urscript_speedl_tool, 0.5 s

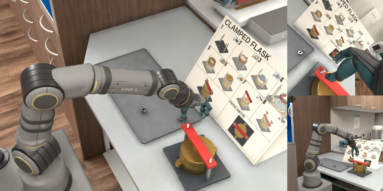R 146 887 775, 1 100 -1, 91 0 42, 44, tips 12 11 105, 18 68 105, 3 68 106. Base. Camera 1038, 0 72 70, 100 0 0

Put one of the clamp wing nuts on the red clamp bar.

speedl(in_tool([0.159, 0.045, 0.139, -0.01, 0.01, -0.07]), a=5)
rq_move(115)
set_thumb([0.000, 0.000, 0.000])
set_index([0.000, 0.000, 0.000])
set_middle([0.000, 0.000, 0.000])
set_base([0.000, 0.000, 0.000])
